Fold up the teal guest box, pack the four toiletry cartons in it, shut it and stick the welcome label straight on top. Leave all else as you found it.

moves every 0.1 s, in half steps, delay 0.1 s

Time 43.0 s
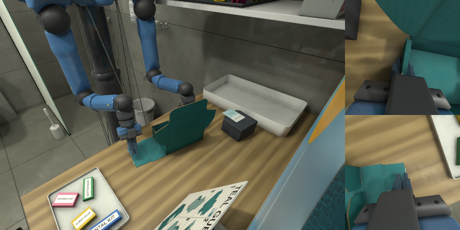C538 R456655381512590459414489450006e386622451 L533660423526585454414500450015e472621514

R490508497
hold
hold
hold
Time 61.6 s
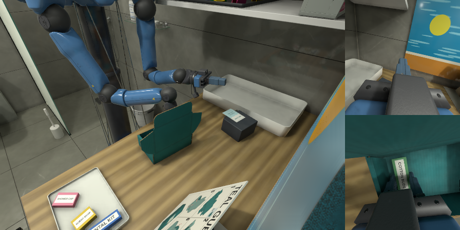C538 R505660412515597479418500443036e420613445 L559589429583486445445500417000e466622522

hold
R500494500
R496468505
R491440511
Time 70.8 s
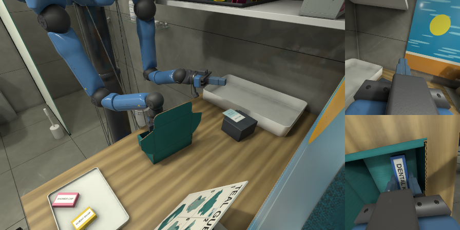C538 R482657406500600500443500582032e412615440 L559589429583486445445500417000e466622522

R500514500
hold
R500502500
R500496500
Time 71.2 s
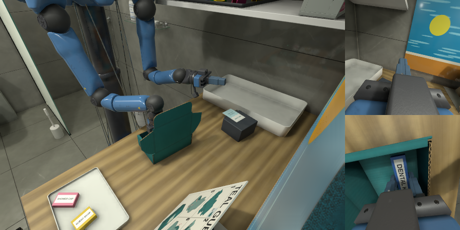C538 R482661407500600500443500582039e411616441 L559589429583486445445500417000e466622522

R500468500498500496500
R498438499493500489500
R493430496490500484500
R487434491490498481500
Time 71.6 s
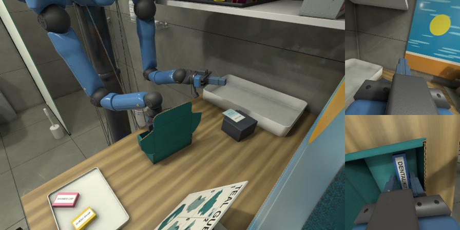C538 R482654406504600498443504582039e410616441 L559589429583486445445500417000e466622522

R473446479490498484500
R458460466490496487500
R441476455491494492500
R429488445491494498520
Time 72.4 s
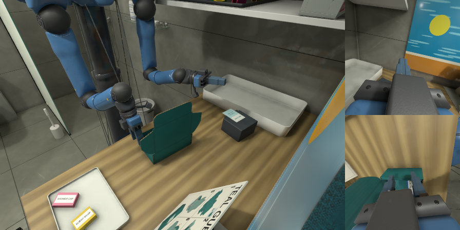C538 R461640388517597485439522576052e397620442 L559589429582486445445500417000e466622522

R452508412497494513500
R456508410497496516500
R456508410497496516500
R456508410497494513500
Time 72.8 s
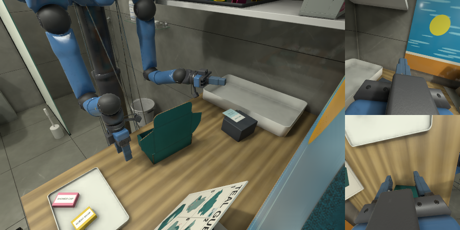C538 R450642369508598484434517573059e399618434 L559589429582486445445500417000e466622522

R455508411497494513500
R455508411498494514500
R456508410498494514500
R456508410495494515500
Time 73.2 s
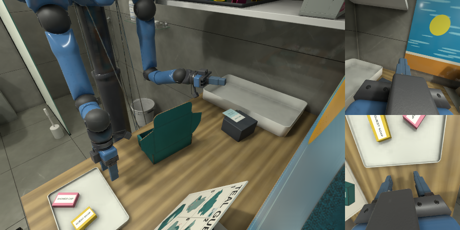C538 R440644348499599483429511569059e401613422 L559589429582486445445500417000e466622522

R456508410495494515500
R456506410498494514500
R456506410498494514500
R461506417497496513500
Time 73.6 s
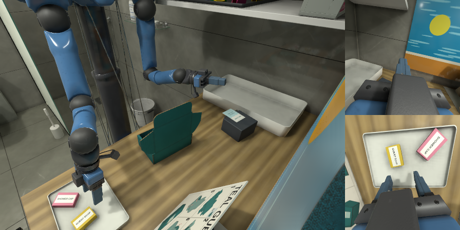C538 R430646328489598482425503566059e403607409 L559589429582486445445500417000e466622522

R478504449496498507500
R493500484
hold
hold
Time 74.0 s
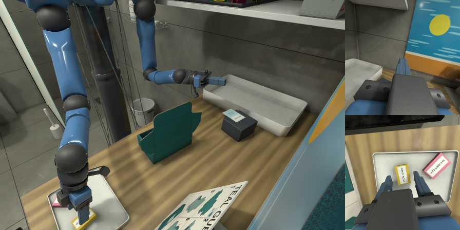C538 R424647316483597481423500564059e403601401 L559589429582486445445500417000e466622522

hold
hold
R503524500500500500497
R504548501500502500496
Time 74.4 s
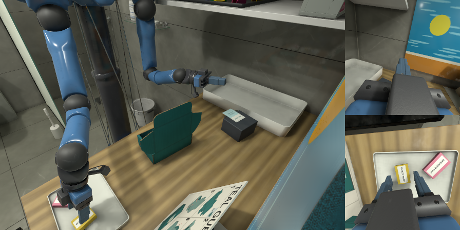C538 R424647317483597480423500564059e403601401 L559589429583486445445500417000e466622522

R502550501
R500540500500500500497
R499530502
R500520503
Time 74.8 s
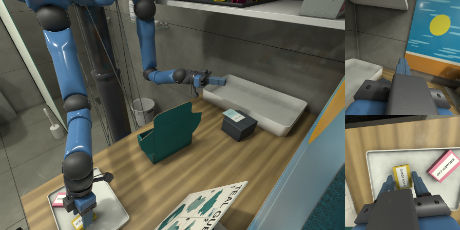C538 R424657316483597481424499565052e404601402 L559589429583486445445500417000e466622522

R500510500
R500502500
hold
R500498500498500499497
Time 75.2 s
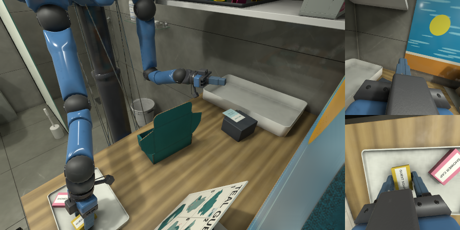C538 R424660317483597481424500565052e403601402 L559589429583486445445500417000e466622522

R500500500500500500496
hold
hold
hold
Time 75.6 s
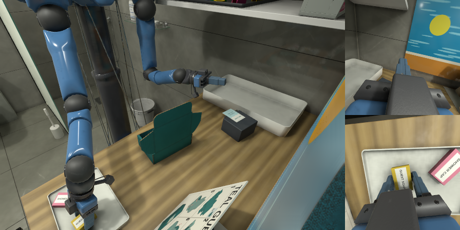C538 R424660317483597481424500565050e403601402 L559589429583486445445500417000e466622522

R500498500498500499497
hold
R499500502500500500497
hold
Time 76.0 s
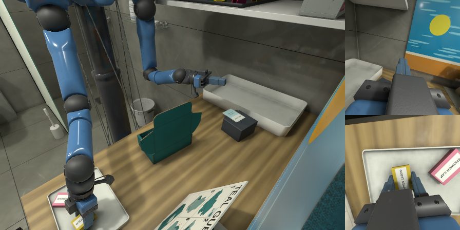C538 R424660317483597480424500565045e403602402 L559589429583486445445500417000e466622522

hold
R502494501
R507472511500498500500
R512448520500494500500
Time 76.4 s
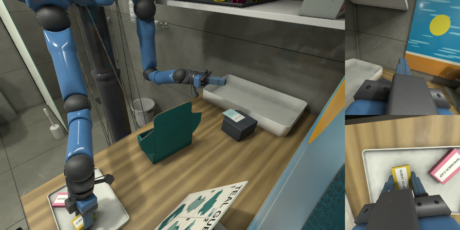C538 R425659317483597480424500565045e403602402 L559589429583486445445500417000e466622522

R519446537500486500500
R526458553500478500500
R534472568500472500500
R537482576500466500500
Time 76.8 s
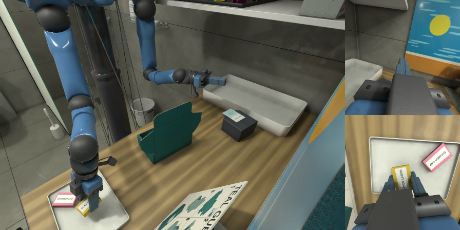C538 R430648326486596478416501554045e403606409 L559589429583486445445500417000e466622522

R539488581500464500500
R541488582500464500500
R542488583500462500500
R542488583500462500500
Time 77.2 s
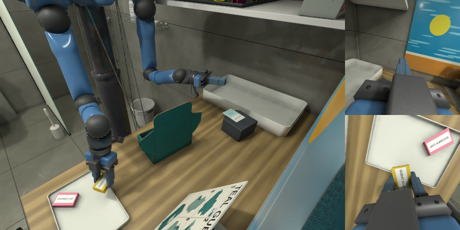C538 R439645345493596474404501529045e402613422 L559589429583486445445500417000e466622522

R541488582498464499500
R541488582498464499500
R541488582500464500500
R541488582500464500500
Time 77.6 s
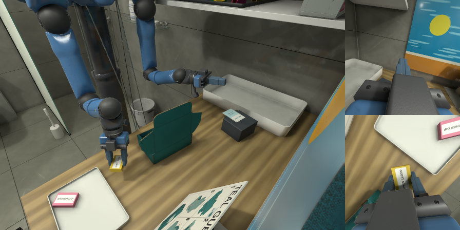C538 R448642363501596472400501500045e399618434 L559589429583486445445500417000e466622522

R541488582500462500500
R542488580500464500500
R546490579500466500500
R553492574500468500500
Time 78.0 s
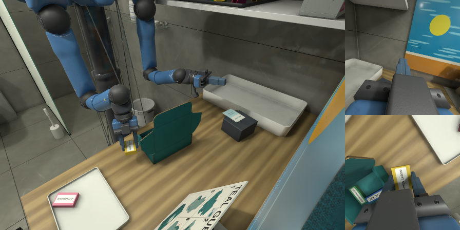C538 R457640381509596472404501473045e397620442 L559589429583486445445500417000e466622522

R564494567502472501500
R573498559502478501500
R582500554503480500500
R588502551504482501500
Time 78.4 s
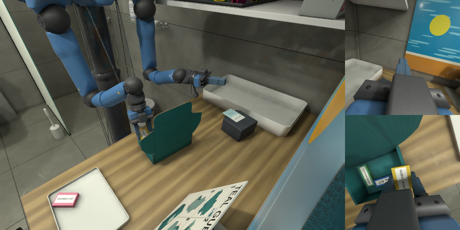C538 R472639396513596475411500454045e400619444 L559589429583486445445500417000e466622522

R589502550503484503500
R583502547502484501500
R551500530
hold
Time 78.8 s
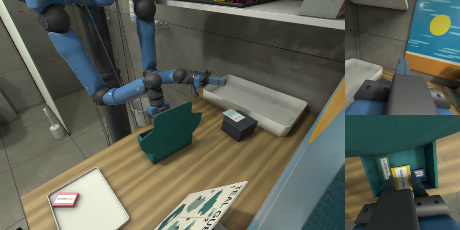C538 R490639407515597478418500443045e412616444 L559589429583486445445500417000e466622522

hold
hold
R498500499
hold
